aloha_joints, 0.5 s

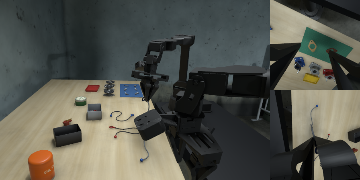R joints 49 6 86 -1 77 123, 347 -150 191, 14 14 -98, 95 26 17, 3. L joints 39 3 92 2 84 42, 348 225 175, -1 -4 -100, -6 100 -4, 66. Camera 523 542 466, -17 -93 -32, -99 17 4
[0.683, 0.055, 1.608, 0.040, 1.463, 0.742, 1.00, 0.847, 0.104, 1.503, -0.016, 1.338, 2.145, 0.04]

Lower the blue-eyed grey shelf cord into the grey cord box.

[0.683, 0.055, 1.608, 0.040, 1.463, 0.742, 1.00, 0.826, 0.329, 0.851, -0.014, 1.697, 2.071, 0.00]
